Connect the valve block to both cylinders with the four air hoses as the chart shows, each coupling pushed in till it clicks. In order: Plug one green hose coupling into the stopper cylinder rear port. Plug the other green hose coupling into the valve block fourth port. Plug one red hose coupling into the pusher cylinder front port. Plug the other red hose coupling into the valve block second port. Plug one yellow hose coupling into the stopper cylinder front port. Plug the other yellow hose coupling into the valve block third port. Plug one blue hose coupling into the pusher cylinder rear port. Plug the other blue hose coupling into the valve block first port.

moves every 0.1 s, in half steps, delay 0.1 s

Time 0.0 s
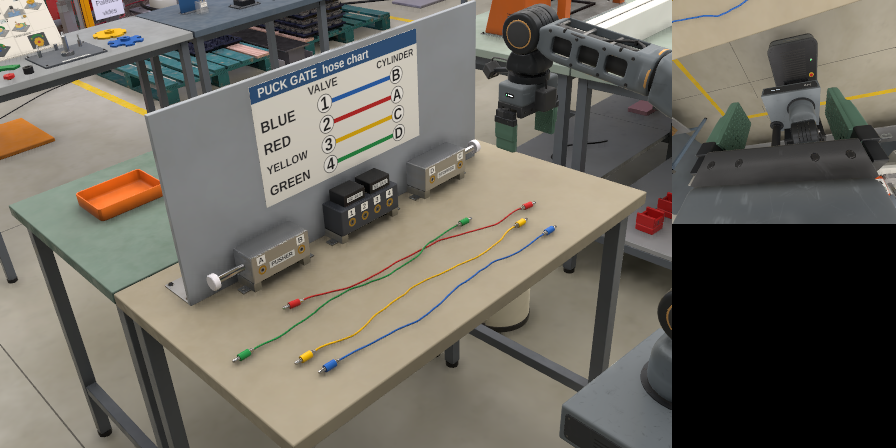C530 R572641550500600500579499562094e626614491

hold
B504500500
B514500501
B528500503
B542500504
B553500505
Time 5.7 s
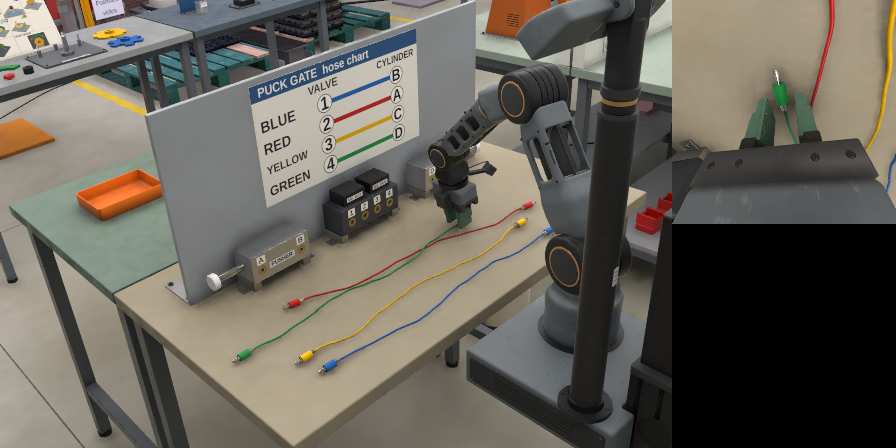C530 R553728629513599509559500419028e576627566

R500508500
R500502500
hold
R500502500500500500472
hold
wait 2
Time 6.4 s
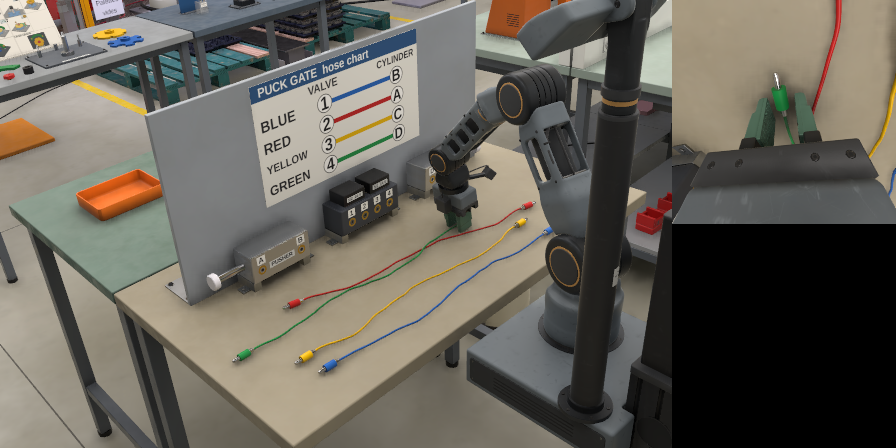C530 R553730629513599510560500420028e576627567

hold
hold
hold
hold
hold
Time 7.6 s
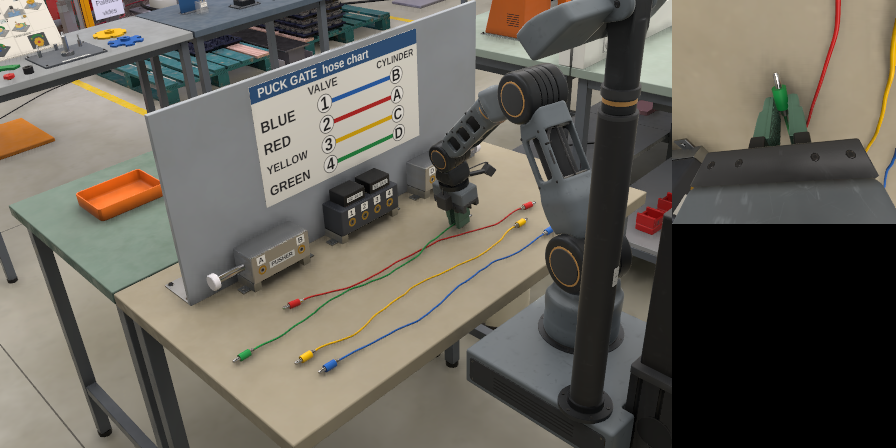C530 R553728630512599511565500424013e577626565

R500482511500462500500
R499484515500462500500
R500486522500462500500
R502488527500462500500
R501490532500462500500
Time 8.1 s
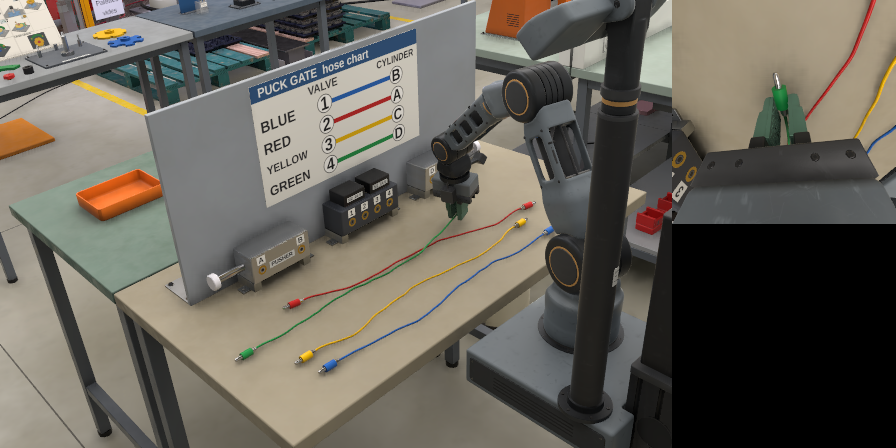C530 R553724633509599514585500447013e578625565

R500490534502462499500
R501490536502462499500
R501492538501462502500
R501496538500462500500
R499496537500460500500
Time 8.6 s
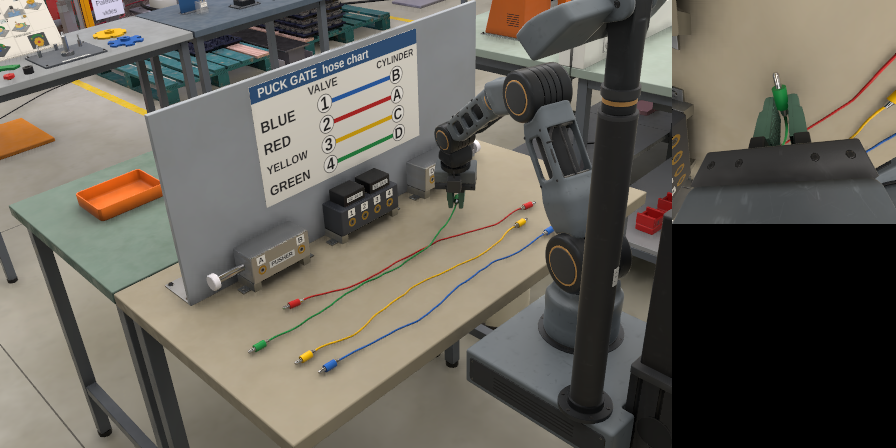C530 R553721642503599516598500479013e579627568

R500496534500460500500
R501496532500462500500
R500498528502462499500
R499498526502462499500
R500498523500462500500
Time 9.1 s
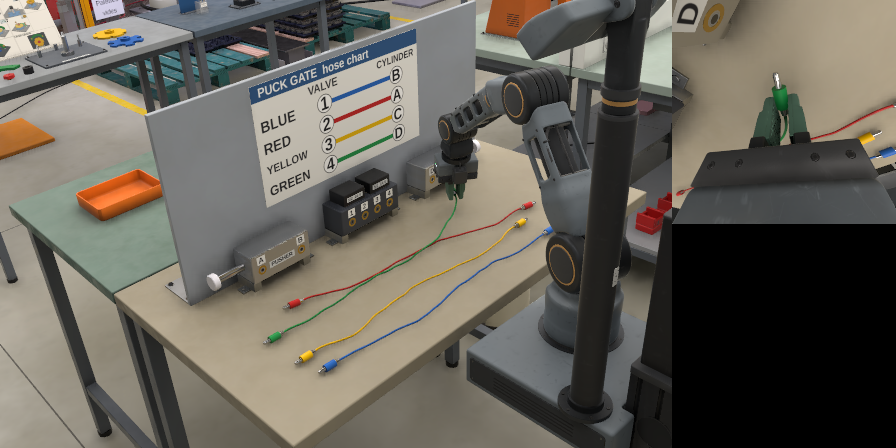C530 R553720651497599516598500518013e579631574

R501498519500462500500
R500498517501462502500
R499498515501462502500
R500500513500462500500
R499500509500464500500
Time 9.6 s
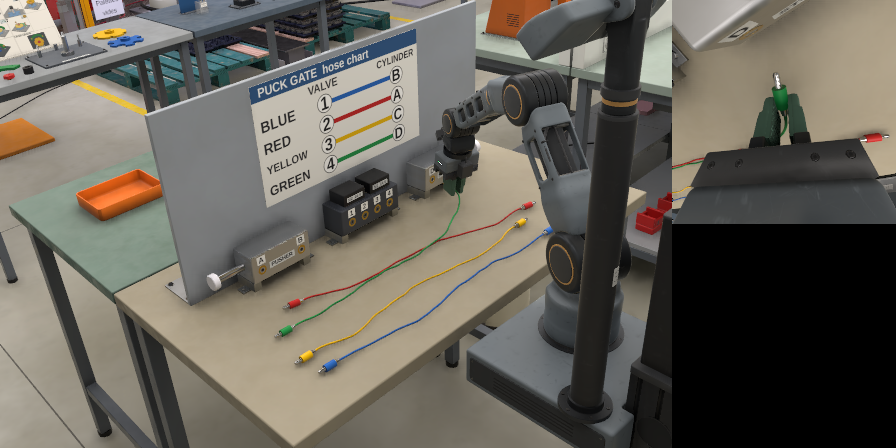C530 R553720655492599515588500548013e580633577

R498498507500472500500
R500498504500480500500
R501500502500490500500
hold
hold
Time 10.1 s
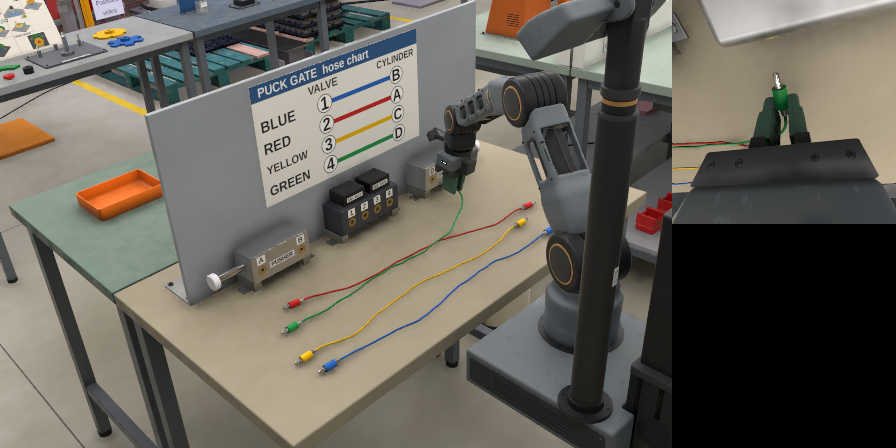C530 R553720657489599512575500566013e580634578

hold
R495500510500498500500
R492498518
R489500521
R486498518
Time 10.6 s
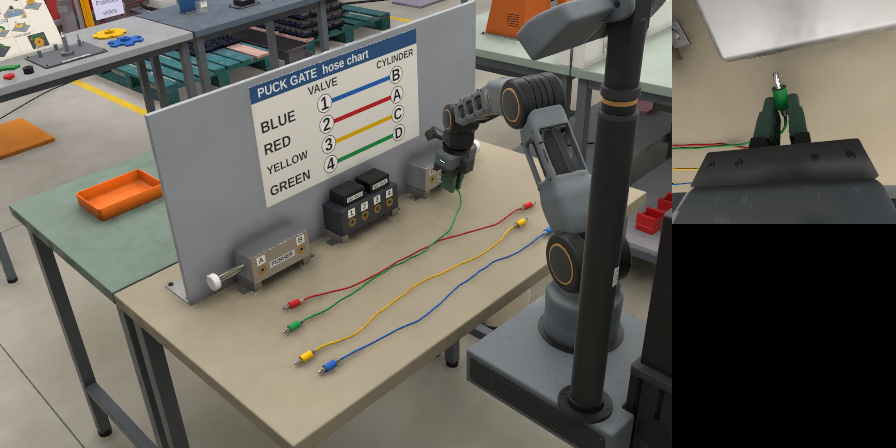C530 R551719660489599512574500567013e580636581

R485500516
R487500516
R488500513
R488498513
R486498514
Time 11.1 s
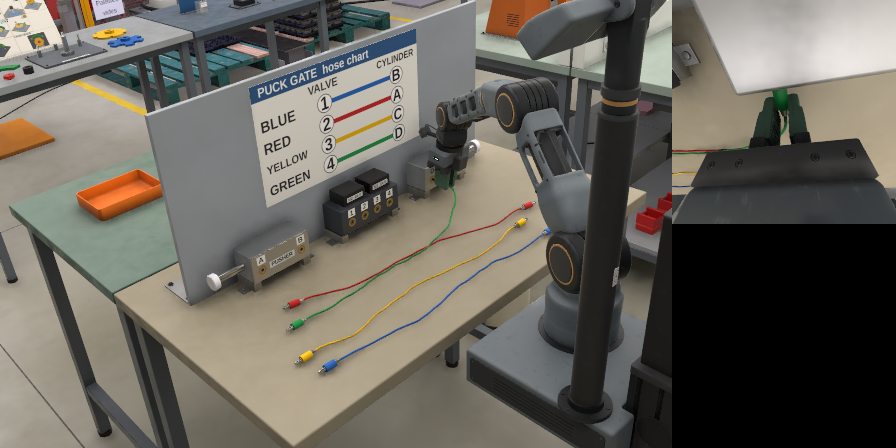C530 R548720663489599511574500567013e578639584

R485496516
R485496516
R485498516
R485498516
hold
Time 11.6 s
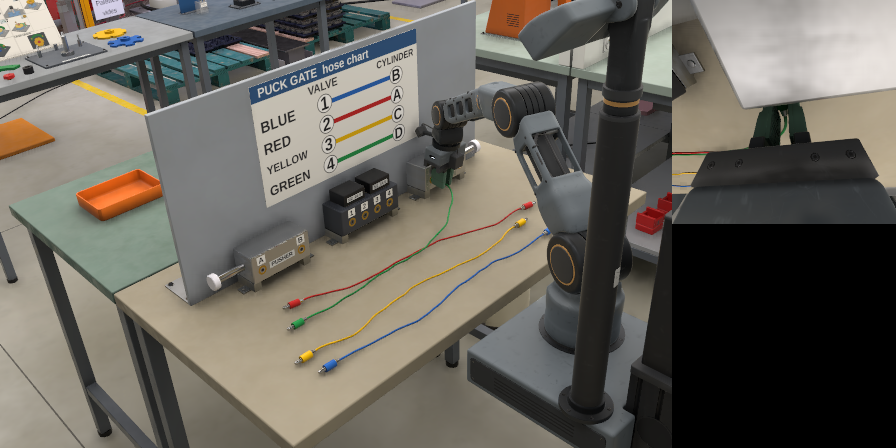C530 R547719665490599511574500567014e577642585

R494498507
R496498501
R498498501
R498498501503498501500
hold
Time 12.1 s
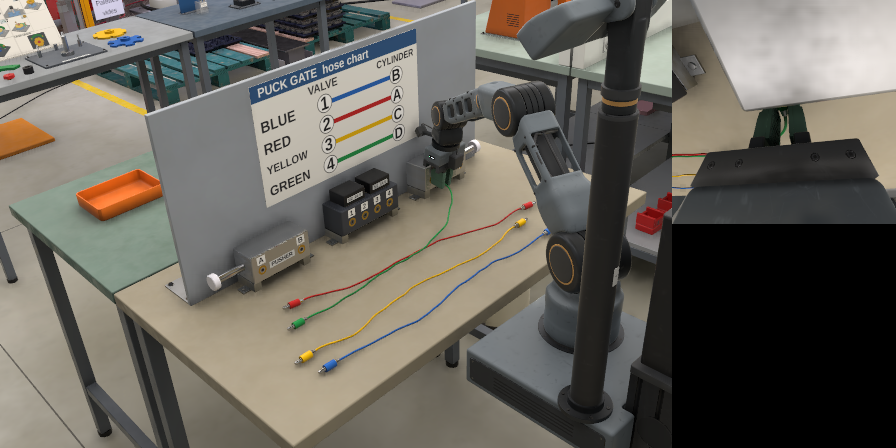C530 R547720665490599511574500567013e577641585

hold
R500498500
R501498497
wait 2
R501498497500500500514
R500500500
